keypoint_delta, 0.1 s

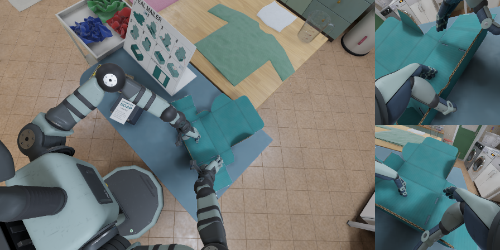R 129 897 141, -32 86 40, 91 16 39, 81, tips 13 -31 89, 17 110 90, 4 111 91, -10 110 88. L 55 923 241, -24 94 -25, -95 -28 -15, 81, tips 13 7 103, 18 -89 104, 3 -87 105, -10 -90 102. Base. Camera 1814, 5 94 33, 100 -6 0

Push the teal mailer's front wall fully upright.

R489505499518511509523496502t500500500m500500500r500500500 L501513503492493498489501497t499500500i500500500m497483497r500501500 B500500500
